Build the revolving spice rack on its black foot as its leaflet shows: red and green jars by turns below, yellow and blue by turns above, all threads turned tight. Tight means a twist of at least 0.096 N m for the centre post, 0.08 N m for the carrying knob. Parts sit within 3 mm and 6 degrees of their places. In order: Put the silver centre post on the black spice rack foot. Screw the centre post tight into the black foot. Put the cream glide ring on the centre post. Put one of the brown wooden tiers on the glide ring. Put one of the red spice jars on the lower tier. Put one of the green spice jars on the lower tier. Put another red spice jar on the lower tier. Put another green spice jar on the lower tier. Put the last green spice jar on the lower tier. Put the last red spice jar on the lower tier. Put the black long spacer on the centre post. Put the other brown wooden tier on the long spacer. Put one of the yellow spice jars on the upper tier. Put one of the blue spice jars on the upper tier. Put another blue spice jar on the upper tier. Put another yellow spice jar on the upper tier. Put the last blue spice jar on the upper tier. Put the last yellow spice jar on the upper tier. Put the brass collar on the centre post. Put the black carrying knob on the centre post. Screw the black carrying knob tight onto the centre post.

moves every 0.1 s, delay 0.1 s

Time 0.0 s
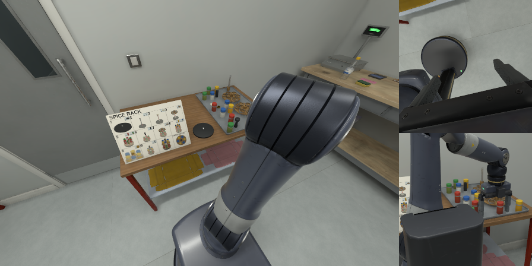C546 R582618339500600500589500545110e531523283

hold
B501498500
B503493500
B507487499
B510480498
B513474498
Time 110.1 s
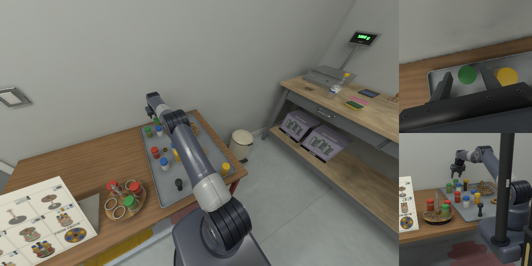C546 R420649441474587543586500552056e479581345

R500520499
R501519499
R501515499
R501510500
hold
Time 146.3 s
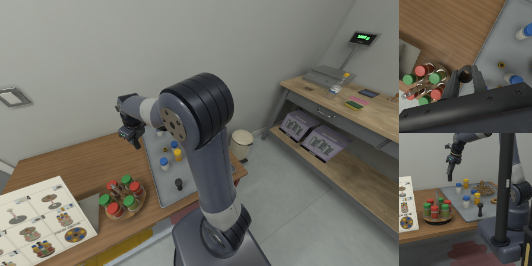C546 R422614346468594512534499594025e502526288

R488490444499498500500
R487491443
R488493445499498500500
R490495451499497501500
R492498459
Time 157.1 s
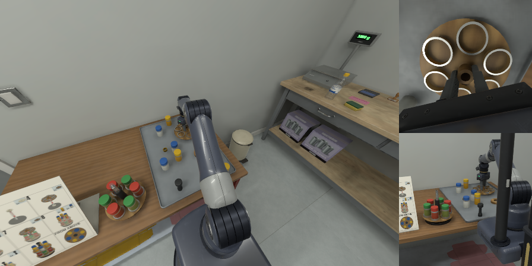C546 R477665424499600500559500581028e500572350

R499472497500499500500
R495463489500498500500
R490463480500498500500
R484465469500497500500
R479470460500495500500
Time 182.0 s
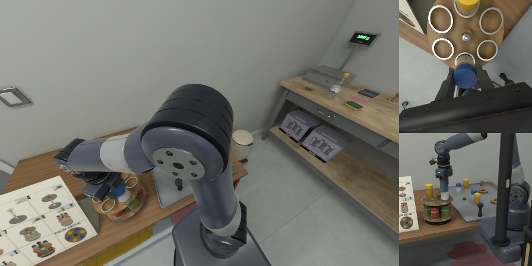C546 R426624296500600500524500597041e499525278

R501504500
R501505500
R501505500
hold
R501500500500500500510
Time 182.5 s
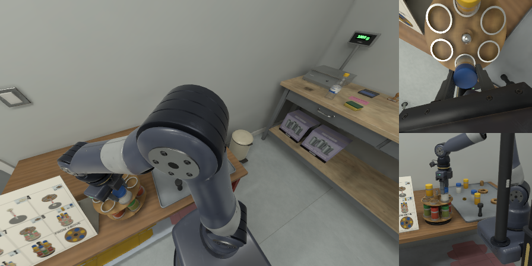C546 R426627296500600500524500597041e498526278

R501500500500500500509
hold
hold
hold
hold
R502486501
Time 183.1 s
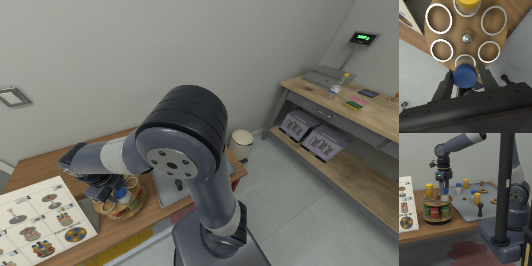C546 R426627296500600500524500597050e497526278

R502473503
R502471515500503501500
R502478529500506501500
R502490544500508501500
R502502554500509501500
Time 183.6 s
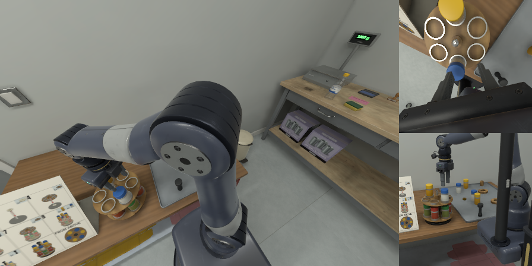C546 R427616308499600500531500595050e501525280

R502510558501510501500
R503514558501511501500
R503515558501511501500
R502515559501511501500
R502515560501511501500
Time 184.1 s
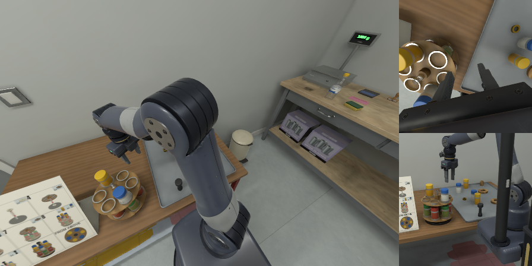C546 R427623339497600501550501587050e492530294

R503516559502510501506
R503515558502510501500
R503515560501511501500
R502515559501511501500
R502516559502511501500
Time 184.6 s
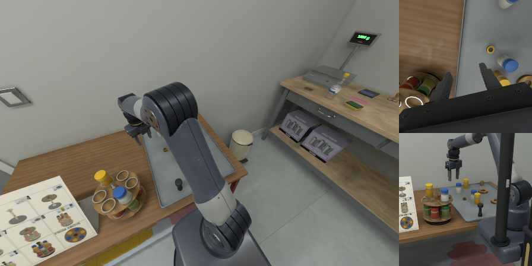C546 R428631372496600502566501575056e485541313

R502515558502511501500
R503515559502511501500
R503516557502510502500
R503516556502510502500
R502516550502509501500
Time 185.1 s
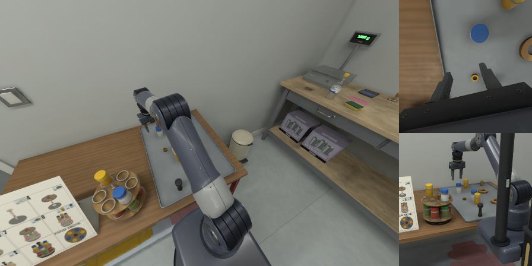C546 R430640403495600506579500561056e480560333

R501515539501507500500
R501517528501505501500
R501517518501504501500
R501510508
hold
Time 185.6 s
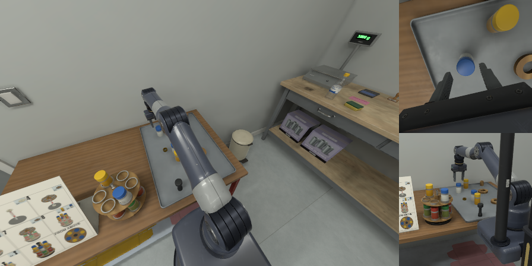C546 R430648417495600507585500553056e478576342

hold
hold
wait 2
R500499499
R500499498
hold
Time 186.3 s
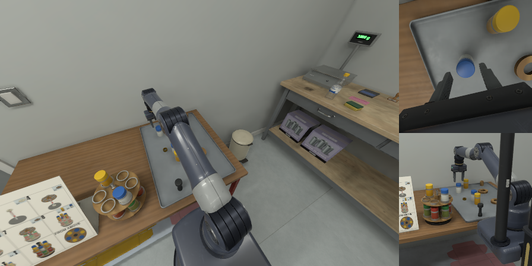C546 R430648417495600507585500553056e478576342

hold
hold
R501507500
R502515499
R502519499
R501519500
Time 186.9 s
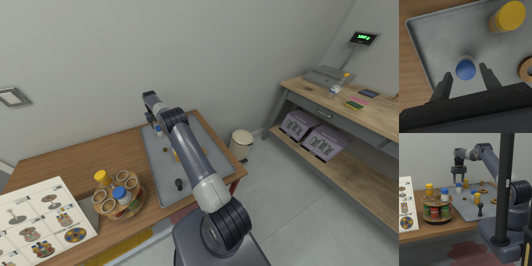C546 R430654417495600507585500553056e478577343

R501516500
R501511499
hold
hold
hold
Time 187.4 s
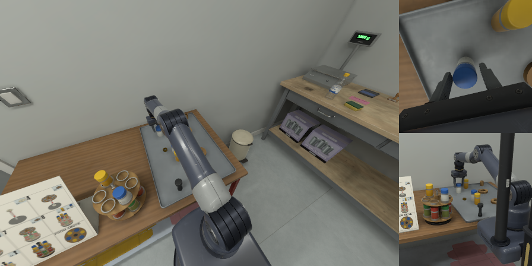C546 R430659417495600507585500553056e477579343

R501499500500500500480
hold
R501500499
hold
hold
R501500499500500500491
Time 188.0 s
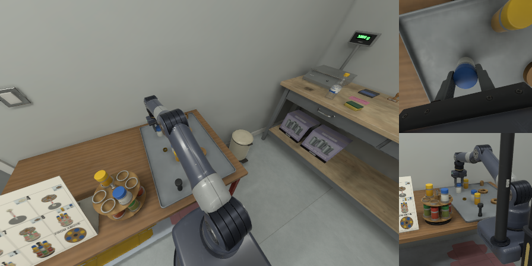C546 R430659417495600507585500553041e477579343

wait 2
R500487495
R498475489500499500500
R494468477
R492470464500499500500
R489468454500498500500
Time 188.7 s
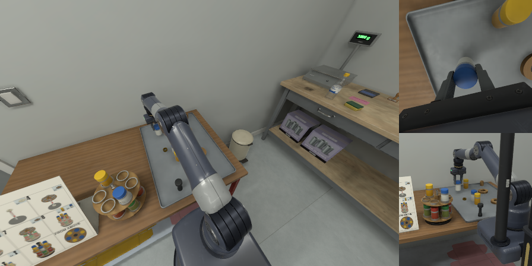C546 R428649409495600508584500554041e478566336

R488469449500498500500
R488471447499498500500
R487471445499498500500
R488472447500498500500
R487472446500498500500
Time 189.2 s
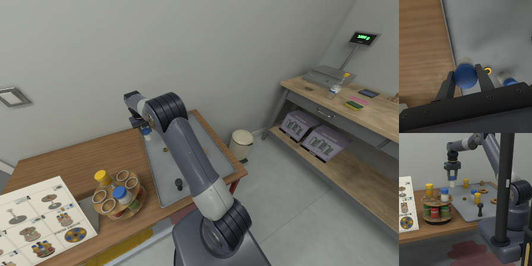C546 R421634382495600507582500557041e479546316

R487472447
R487472447499498500500
R488471446
R487471446499498500500
R487472446500498500500
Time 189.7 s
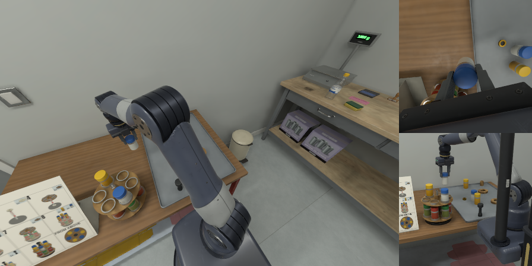C546 R413619353495600508580500560041e483535299

R487472446500498500500
R488472447499498500500
R487472447499498500500
R487473446
R487477446500498500500
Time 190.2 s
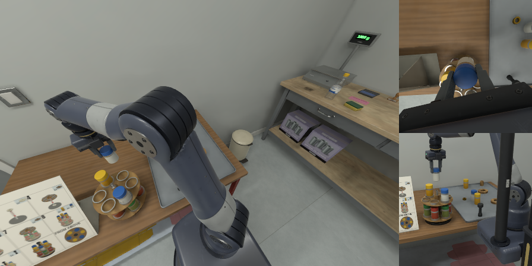C546 R406604324495600507578499563041e486530286

R488489449
R489504454499498501500
R492518467
R496527479
R498533489
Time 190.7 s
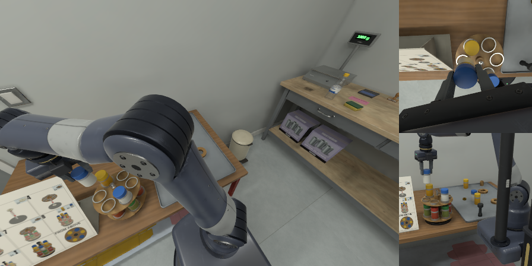C546 R400605300494600507576500565041e485530280

R499534493500499500500
R500532496
R501525499
R501514500
hold
